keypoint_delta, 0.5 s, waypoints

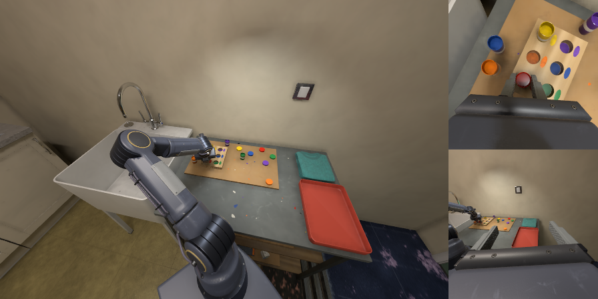R 463 281 -117, 1 10 99, 100 -5 -1, 110. L -111 655 626, -7 88 46, 99 0 15, 31. Base. Head 56 43. Camera 1506, 0 68 73, 100 0 0

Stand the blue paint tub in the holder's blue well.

R500500501 L500494500511499503488500498 B500500500
